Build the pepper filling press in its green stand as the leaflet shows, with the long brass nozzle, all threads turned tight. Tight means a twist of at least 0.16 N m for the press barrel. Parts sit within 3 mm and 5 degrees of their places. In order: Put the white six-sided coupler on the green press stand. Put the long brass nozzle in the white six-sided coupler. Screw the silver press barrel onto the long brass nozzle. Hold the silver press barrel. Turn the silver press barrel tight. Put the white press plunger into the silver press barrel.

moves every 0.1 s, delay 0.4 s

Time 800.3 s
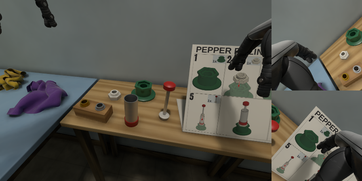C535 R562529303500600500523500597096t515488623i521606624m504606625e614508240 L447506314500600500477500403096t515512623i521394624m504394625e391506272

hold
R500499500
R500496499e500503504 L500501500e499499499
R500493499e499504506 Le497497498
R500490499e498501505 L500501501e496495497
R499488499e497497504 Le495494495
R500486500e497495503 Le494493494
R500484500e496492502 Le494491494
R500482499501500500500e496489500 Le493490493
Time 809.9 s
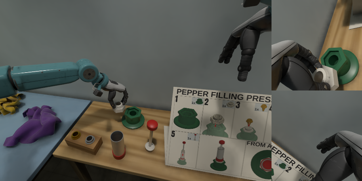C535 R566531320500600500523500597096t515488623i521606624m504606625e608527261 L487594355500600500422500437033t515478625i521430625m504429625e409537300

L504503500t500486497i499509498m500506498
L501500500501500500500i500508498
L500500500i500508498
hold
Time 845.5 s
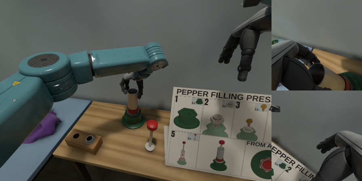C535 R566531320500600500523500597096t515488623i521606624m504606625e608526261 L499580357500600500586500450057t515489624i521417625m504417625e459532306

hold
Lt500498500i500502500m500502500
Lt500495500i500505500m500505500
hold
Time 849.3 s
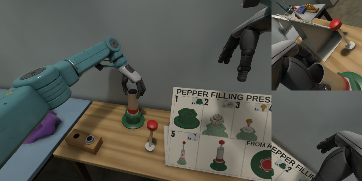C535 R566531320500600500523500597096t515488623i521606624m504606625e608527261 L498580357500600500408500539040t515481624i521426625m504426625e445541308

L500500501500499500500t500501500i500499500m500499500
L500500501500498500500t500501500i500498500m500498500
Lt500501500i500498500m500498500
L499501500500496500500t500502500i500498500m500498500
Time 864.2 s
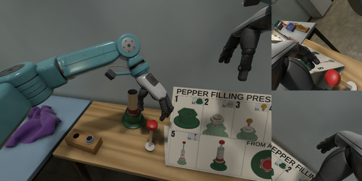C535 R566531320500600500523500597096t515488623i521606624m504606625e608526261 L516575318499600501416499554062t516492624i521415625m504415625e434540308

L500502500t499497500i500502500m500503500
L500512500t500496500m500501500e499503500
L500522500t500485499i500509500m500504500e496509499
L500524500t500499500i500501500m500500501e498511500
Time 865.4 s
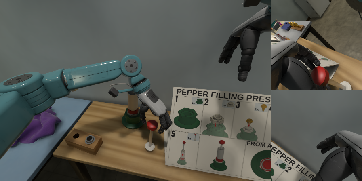C535 R566531320500600500523500597096t515488623i521606624m504606625e608526261 L517586317500600500416499555053t515487624i521419626m504419625e433545308

Lt500496500i500505500m500505500
Lt500497500i500505500m500505500
Lt500497500i500506500m500505500
Lt500497500i500506500m500505500
Lt500496500i500506500m500505500
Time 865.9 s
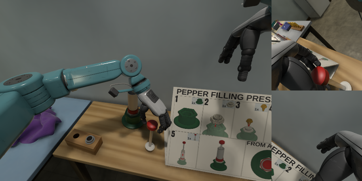C535 R566531320500600500523500597096t515488623i521606624m504606625e608526261 L517586317500600500416499555043t515482624i521424626m504424625e433545308

Lt500499500i500502500m500500499
Lt500493499i500504499m500501499
Lt501487498i500507498m500502499
Lt501484497i500510497m500505499
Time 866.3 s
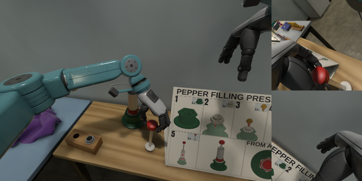C535 R566531320500600500523500597096t515488623i521606624m504606625e608526261 L517586317500600500416499555036t515480624i521430626m504429625e433545308

L500498500
L500487501t501484497i499511498m500506499
L498474501
L494460504500497499500i499511497
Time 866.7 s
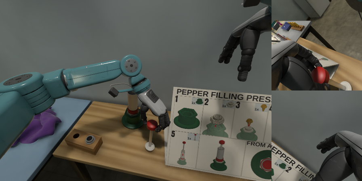C535 R566531320500600500523500597096t515488623i521606624m504606625e608526261 L517586317500600500416499555033t515479624i521431625m504430625e433545308

L487451507500494500500e491474497
L479450512500491500500e485472495
L473453516500488500500
L469458520499485500500
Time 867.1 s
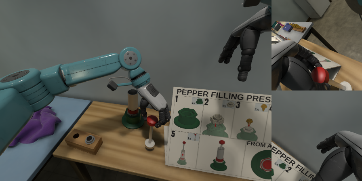C535 R566531320500600500523500597096t515488623i521606624m504606625e608526261 L516576318500600500415500553033t515479624i521431626m504430625e432541308

L469460524499484500500
L474460529500483500500
L481460534500482500500
L491461538500482501500e515474497
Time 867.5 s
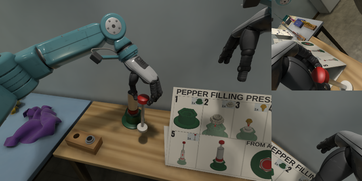C535 R566531320500600500523500597096t515488623i521606624m504606625e608527261 L503554326500600500406500535033t515479625i521432625m504430625e425531305

L499463541501483501500e528473497
L505472543501483501500e538476498
L508485543500483500500
L506505530501488500500
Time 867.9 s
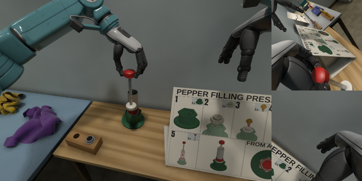C535 R566532320500600500523500597096t515488623i521606624m504606625e608527261 L496537341500600499400500509033t515479625i521432625m504430625e426522303

L503520514501494501500
L500518505
L501507502501500500500
hold
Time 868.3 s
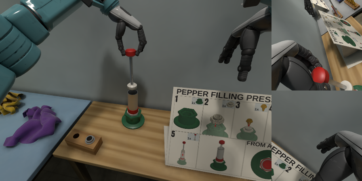C535 R566531320500600500523500597096t515488623i521606624m504606625e608526261 L498532355500600499400500490033t515479625i521432625m504430625e439515303

hold
L501502500501500500500
L502504500502500501500
L502505500502500501500
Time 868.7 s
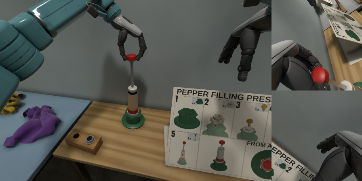C535 R566531320500600500523500597096t515488623i521606624m504606625e608526261 L499537356500600500401500488033t515479625i521432625m504430625e438518304

L501505499502500501500
L500508499
L500511500
L500515501
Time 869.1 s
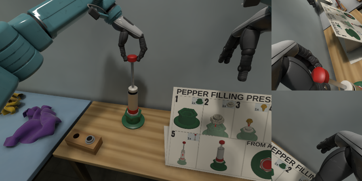C535 R566531320500600500523500597096t515488623i521606624m504606625e608526261 L499538356499600502401499489033t515479625i521432625m504430625e437518304

L500519500
L500524500
L499526500e487511500
L500527500
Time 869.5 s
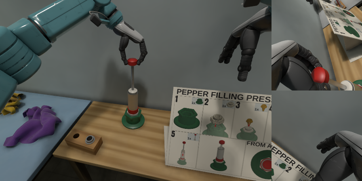C535 R566531320500600500523500597096t515488623i521606624m504606625e608526261 L499543356498600503401499488033t515479625i521432625m504430625e434521304

L500525500
L500521500
L500516500
L500512500
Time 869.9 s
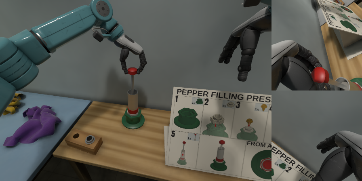C535 R566531320500600500523500597096t515488623i521606624m504606625e608526261 L499553356498600503401499488033t515479625i521432625m504430625e430526305

L500509500
L500505500
hold
hold
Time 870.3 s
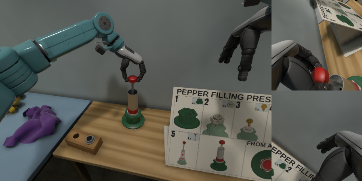C535 R566531320500600500523500597096t515488623i521606624m504606625e608526261 L499561356498600503401499488033t515479625i521432625m504430625e428530306

Lt500491498i500505499m500503499
L500501500500501500500t501500500i500501500m500501500
L500501500500502500500t500501500i500499500m500499500
Lt500501500i500498500m500498500
L500500500500501500500t500501500i500498500m500497500
L500498500500501500500t500502500i500497500m500497500
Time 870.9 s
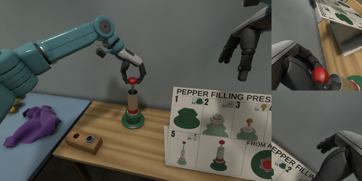C535 R566531320500600500523500597096t515488623i521606624m504606625e608526261 L499562356498600503401499489034t515479624i521431625m504430625e428531306

L500487500t500507500i500491500m500492500
L499476497500499500500t500512500i500486500m500487500
L492472483499493500500t500510500i500488500m500488500
L485475468499486499500t500505500e462485487
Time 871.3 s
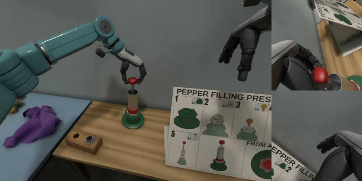C535 R566531320500600500523500597096t515488623i521606624m504606625e608526261 L499562356498600503400499491038t516481625i521429626m504428625e428531306

L480481459499483499500e453485481
L479486456499482499500
L480488456499481499500
L480488456499481499500
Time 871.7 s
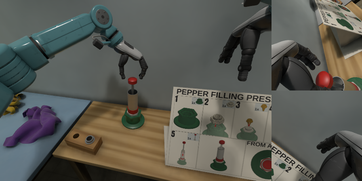C535 R566531320500600500523500597096t515488623i521606624m504606625e608526261 L497553351498600502401499484062t515492625i521415626m504415625e420525303

L480488456498481500500
L480489457498482500500e474491477
L484490464499485499500e480490479
L487492473499488499500e488494486
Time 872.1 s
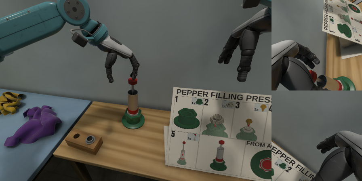C535 R566532320500600500523500597096t515488623i521606624m504606625e608527261 L487546330499600502411501454064t515493625i521414626m504413625e403522293

L493495485498493500500e495497494
L498499495e499498498
hold
hold
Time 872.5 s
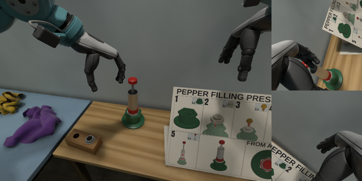C535 R566531320500600500523500597096t515488623i521606624m504606625e608526261 L481542316500600502423501437064t515493625i521414626m504413625e394518285

hold
hold
hold
hold
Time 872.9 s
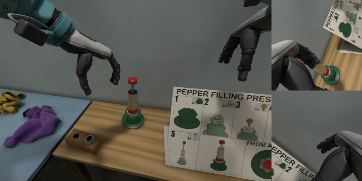C535 R566531320500600500523500597096t515488623i521606624m504606625e608526261 L479541313500600500425500433064t515493625i521414626m504413625e394517284

hold
hold
hold
hold
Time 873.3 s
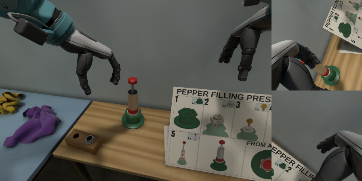C535 R566531320500600500523500597096t515488623i521606624m504606625e608526261 L479541313500600500425500433064t515493625i521414626m504413625e394517284

hold
hold
hold
hold
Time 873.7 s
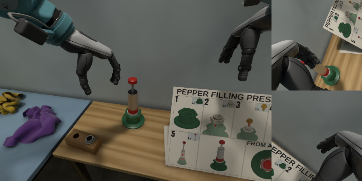C535 R566531320500600500523500597096t515488623i521606624m504606625e608526261 L479541313500600500425500434064t515493625i521414626m504413625e394517284

hold
hold
hold
hold
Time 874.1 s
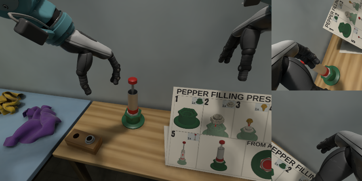C535 R566531320500600500523500597096t515488623i521606624m504606625e608526261 L479541313500600500425500434064t515493625i521414626m504413625e394517284

done
